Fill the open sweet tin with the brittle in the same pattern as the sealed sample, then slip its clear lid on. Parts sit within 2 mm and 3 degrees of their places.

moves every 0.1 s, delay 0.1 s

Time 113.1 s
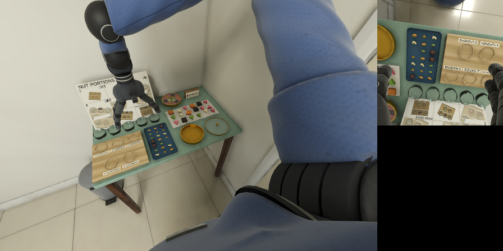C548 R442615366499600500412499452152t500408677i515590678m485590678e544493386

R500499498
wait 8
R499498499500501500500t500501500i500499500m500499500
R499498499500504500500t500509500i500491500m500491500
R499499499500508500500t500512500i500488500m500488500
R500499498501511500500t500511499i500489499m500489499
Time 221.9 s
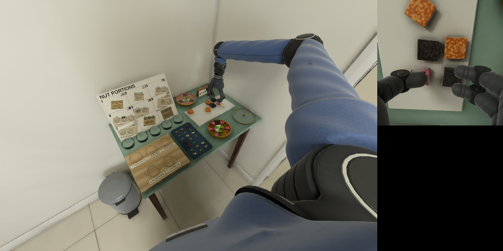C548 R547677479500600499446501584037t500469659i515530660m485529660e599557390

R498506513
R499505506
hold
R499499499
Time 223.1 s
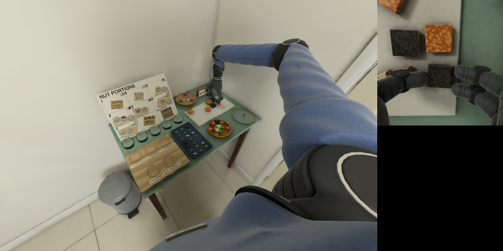C548 R547683483500600500446500584037t500470659i515530660m485529660e595560391

Rt500506500i500496500m500496500
Rt500507500i500495500m500495500
Ri500495500
Rt500498500i500495500m500495500
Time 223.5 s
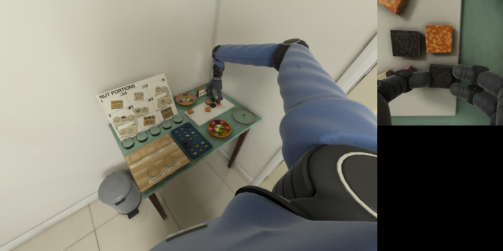C548 R547683483500600500446500584029t500474659i515526660m485526660e595560391

Rt500498499i500499500m500499500
R500499498t500501498i500498499m500498499
hold
R500497498t500503499i500498499m500498499
R500495498
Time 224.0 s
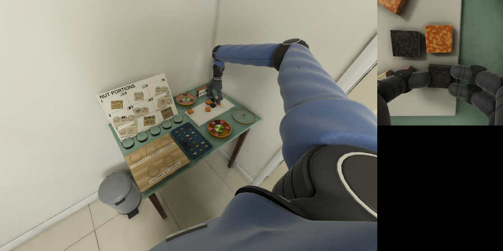C548 R547683483500600500446500584028t500473658i515524660m485524660e595560391

R499491498
R499486498t500503499i500497499m500497499
R499483493t500504499
R498483484m500496499
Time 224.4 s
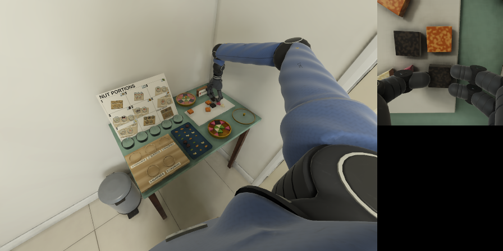C548 R547680483500600500446500584027t500474658i515524660m485524659e596559391

R497484471t500505498i500496499e520492492
R495485459t500506498m500495499
R494488448499499500500t500506497i500495498e530486487
R493491441499498500500t500507497m500494498e529488484
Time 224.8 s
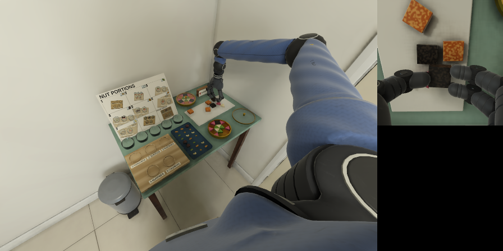C548 R546673470500600501446499584027t500474659i515524660m485524660e610553385

R492493438499498500500e531494484
R492496437499498500500t500508496i500493497m500493497
R492497438499498500500
R492500437498498500500
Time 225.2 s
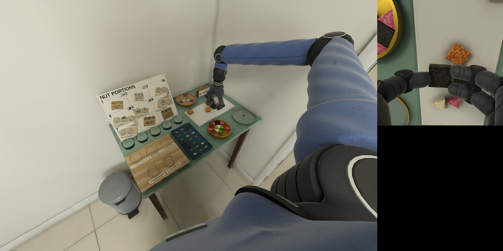C548 R543672448500600501444499583027t500474659i515524660m485523660e621552379

R492501438498498500500t500510496m500492497
R492502438e518503488
R493503442499499500500e516502490
R494505447e512504491
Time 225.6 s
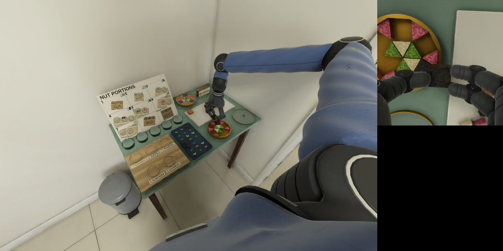C548 R540672420501600501442499581026t500475659i515523660m485523660e631553372

R495507457498499500500e507504495
R496509467
R497508479
R498507488
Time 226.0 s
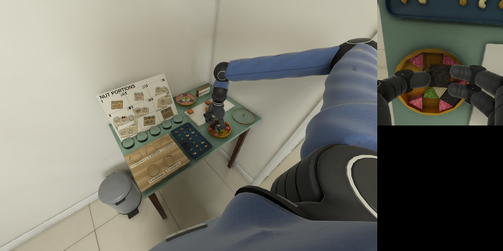C548 R538676403501600500441500581026t500475659i515523660m485523660e633554371

hold
hold
hold
R499500497500500502500
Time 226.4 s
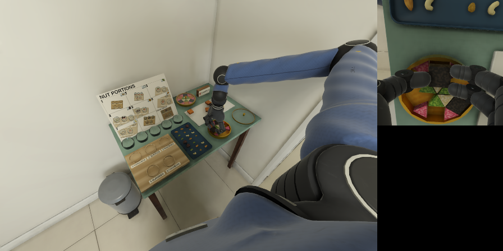C548 R538677402501600500441501581026t500475659i515523660m485523660e633555371

R499502496499500503500
R500505496
R499507498
R499507499
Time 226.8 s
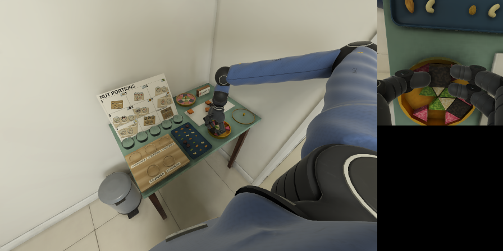C548 R537679401498600499441500581026t500475659i515523660m485523660e635556370

R499504499t500510494i500493498
hold
R500499498
hold
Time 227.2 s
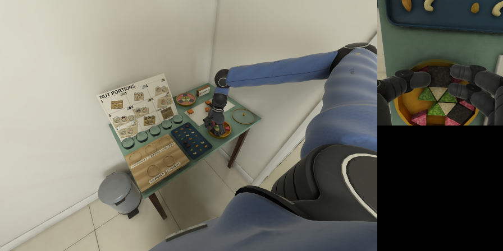C548 R537681401498600498441500581026t500475659i515524660m485523660e634556370

hold
Rt500507496i500494498m500493497
Rt500502499i500498499m500498499
Rt500499500i500501500m500501500
Rt500498500i500502500m500502500
Rt500497500i500504500m500504500
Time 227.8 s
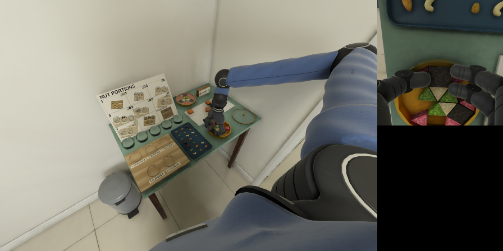C548 R537681401498600499441500581027t500474659i515524660m485524661e634557370

Ri500503500m500503500
hold
Ri500501500
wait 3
R500494499t500497500i500503500m500503500
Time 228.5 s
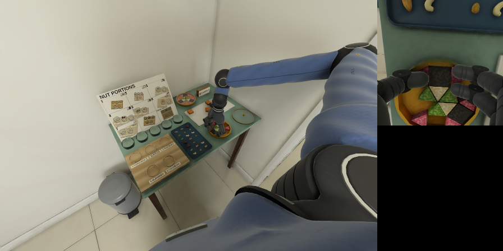C548 R537681401498600498441500581033t500471659i515527660m485527661e634557370

R500490500
R500489505i500502500
R500491513500498500500
R501493523500491500500
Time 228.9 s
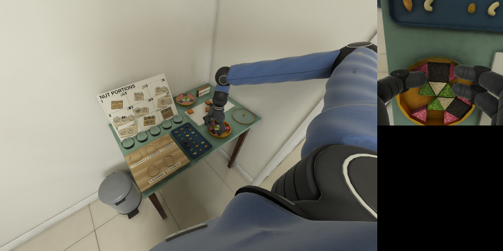C548 R538678403498600499441500581038t500469659i515529660m485530661e635556370

R503495531500483500500e492495507
R504496539501473500500e489493509
R504495543501466500500
R503496543501462499500
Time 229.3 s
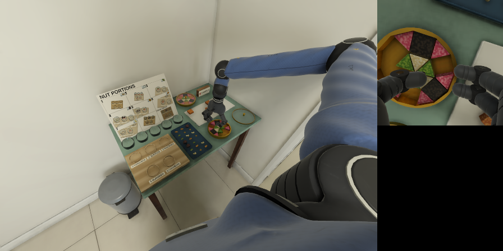C548 R539677417498600498419500559038t500469659i515529660m485530661e631554372

R503497542502461499500
R504498542502460500500e481495512
R504498541502459500500e482494512
R504498543502460500500e479495513
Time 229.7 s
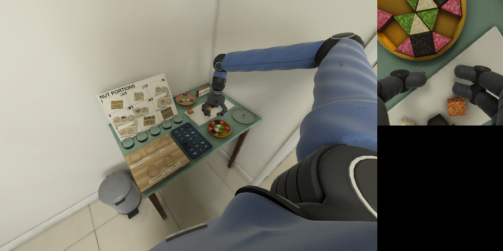C548 R541676436499600498400499505038t500469659i515529660m485530661e624552377

R504499543502461500500e476495514
R504499543502466500500e475497514
R503500541502472500500
R503502533501483500500
